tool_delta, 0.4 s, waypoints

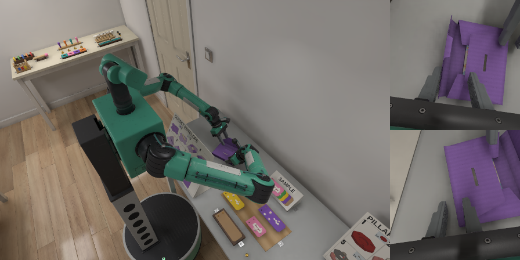R 111 1201 914, -50 77 38, 64 4 76, 24. L 101 1176 1047, 39 86 -32, -61 -2 -79, 42. Base. Camera 1234, -6 71 70, 100 8 0

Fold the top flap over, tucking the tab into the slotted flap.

R498497502500499501501 L498525502492500496500 B500500500
